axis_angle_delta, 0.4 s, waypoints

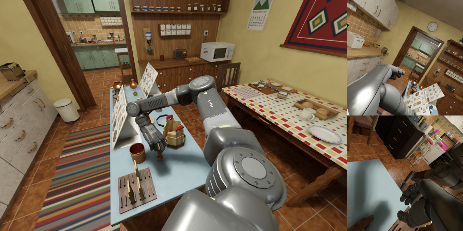R 345 -364 174, -5 2 -100, -99 14 5, 20, tips 15 30 125, 24 64 125, 7 64 126, -10 40 66, -21 40 59. L 498 12 527, 22 -93 -28, -96 -14 -26, 96, tips 15 12 123, 21 -106 124, 4 -106 125, -13 -107 122, -28 -104 102. Base. Head -55 37. Camera 43 -73 688, 46 -65 -60, -81 -58 0

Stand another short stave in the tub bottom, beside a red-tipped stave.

right position: -1.0 5.8 0.0; rotation: -0.13 0.00 0.99 25.6; gripper: 2.0; thumb: 0.0 0.0 0.0; index: 0.0 0.0 0.0; middle: 0.0 0.0 0.0; ring: 0.0 0.0 0.0; little: 0.0 0.0 0.0
left position: 0.0 0.0 0.0; rotation: 0.93 -0.37 -0.05 0.1
base: 0.0 0.0 0.0
head: -0.1 0.1
